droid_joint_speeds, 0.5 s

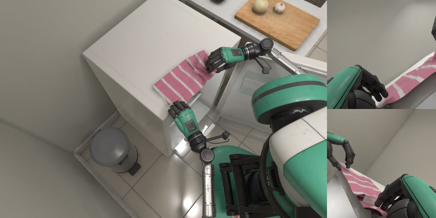R joints -48 -2 73 132 131 -58 -76, 233 -451 870, 67 10 -73, 72 11 68, 13, tips 16 30 125, 21 58 126, 4 58 125, -12 59 122, -28 60 110. L joints 67 9 -90 106 -33 -30 84, 382 -296 862, 33 -74 -59, -25 53 -81, 12, tips 15 -31 124, 21 -58 126, 4 -59 125, -13 -56 122, -28 -59 109. Torso joints 157. Camera 425 42 1637, 2 -40 -92, -100 5 -5

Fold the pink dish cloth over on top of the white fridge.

[-0.09, 0.00, -0.04, -0.02, 0.09, 0.03, -0.11, 1.00, 0.000, 0.018, 0.000, 0.000, -0.018, -0.001, 0.000, -0.016, 0.001, 0.000, -0.016, -0.001, -0.001, -0.018, -0.001, -0.01, 0.02, 0.00, 0.02, -0.01, 0.00, 0.00, 1.00, 0.000, -0.015, 0.000, 0.000, 0.018, -0.001, 0.000, 0.018, 0.000, 0.000, 0.013, -0.002, -0.001, 0.016, 0.000, 0.000]
